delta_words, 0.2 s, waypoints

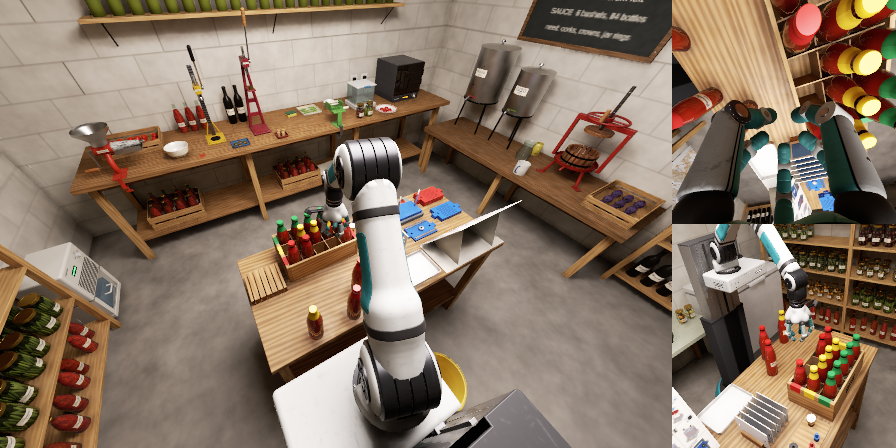R -8 738 683, 0 100 0, 70 0 72, 39, tips 0 -27 146, 26 -9 146, 16 22 146, -16 22 146, -26 -9 146. Base. Camera 1010, 0 72 70, 100 0 0

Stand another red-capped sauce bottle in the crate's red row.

R right 38 down 3 near 39 tipaway 0 close 1t500501500i500500500m500500500r501499500l500500500
